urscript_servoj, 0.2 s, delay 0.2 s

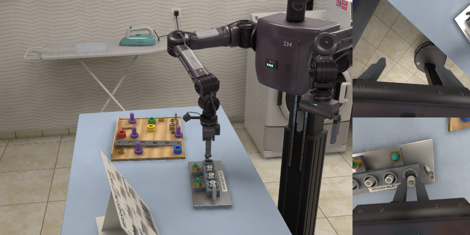R joints 88 32 -108 105 -72 -7 27, 421 -107 963, 0 0 -100, -71 -71 0, 18. L joints -11 129 15 119 -70 33 135, 401 347 1196, 0 0 -100, 0 -100 0, 110. Torso joints 854. Base. Camera 1603 1032 1861, -60 -68 -42, -74 67 -2
servoj([1.5339, 0.5504, -1.8884, 1.8305, -1.2530, -0.1155, 0.4796]) # right
rq_move(213) # right
servoj([-0.1956, 2.2584, 0.2700, 2.0811, -1.2130, 0.5811, 2.3549]) # left
rq_move(0) # left
set_torso([0.854])
set_base([0.000, 0.000, 0.0000])

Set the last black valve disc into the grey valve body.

servoj([1.5277, 0.5247, -1.9236, 1.8054, -1.2116, -0.1241, 0.4792]) # right
rq_move(228) # right
servoj([-0.1931, 2.2586, 0.2700, 2.0800, -1.2150, 0.5842, 2.3530]) # left
set_torso([0.853])
